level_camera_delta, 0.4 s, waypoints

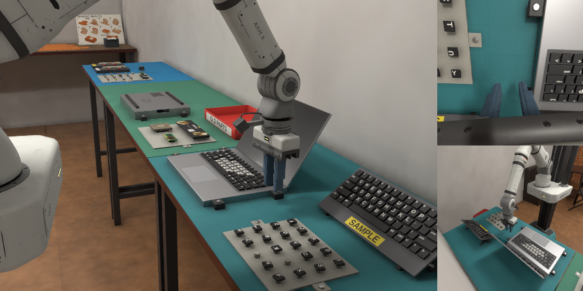R 126 398 915, 0 100 0, -48 0 88, 26. Base. Camera 1256, 0 32 95, 100 -1 0

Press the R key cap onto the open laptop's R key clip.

R549505360500492500500 B500500500
